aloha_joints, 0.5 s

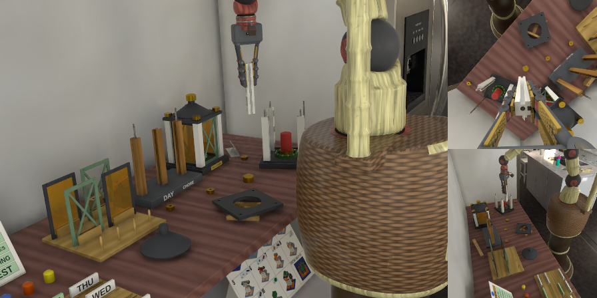R joints 27 16 27 86 1 51 13, 565 -269 344, 0 1 -100, 65 76 1, 22. Torso joints 425. Base. Camera -476 1175 697, 60 -74 -31, -79 -61 -7
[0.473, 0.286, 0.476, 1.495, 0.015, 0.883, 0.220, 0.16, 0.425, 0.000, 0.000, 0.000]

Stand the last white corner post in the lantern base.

[0.650, 0.418, 0.423, 1.340, 0.004, 0.958, 0.233, 0.07, 0.425, 0.000, 0.000, 0.000]
